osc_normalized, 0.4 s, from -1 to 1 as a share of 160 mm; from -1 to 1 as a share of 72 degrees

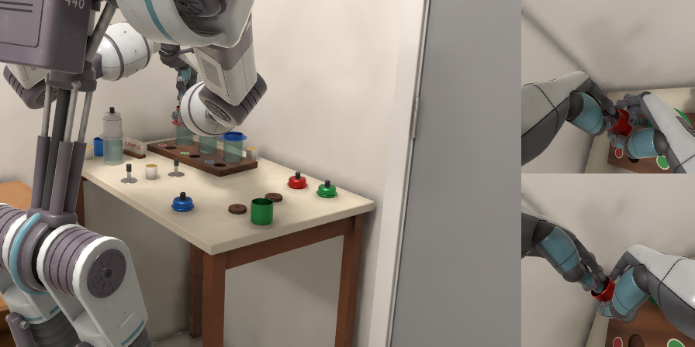R 856 433 116, 32 87 -37, 94 -35 -1, 30, tips 21 21 153, 23 88 155, 9 56 79. L 852 439 156, -1 2 -100, -97 -24 1, 1, tips 22 -47 152, 34 -69 154, 8 -69 154. Base. Camera -803 -813 581, 82 48 -30, 51 -86 4

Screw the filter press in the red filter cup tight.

[0.000, 0.000, 0.000, 0.000, 0.000, 0.000, 0.74, 0.000, 0.000, 0.000, 0.000, 0.000, 0.000, 0.000, 0.000, 0.000, 0.006, 0.019, -0.001, -0.002, 0.006, -0.497, 1.00, 0.000, 0.000, 0.000, 0.000, 0.000, 0.000, 0.000, 0.000, 0.000, 0.000, 0.000, 0.000]
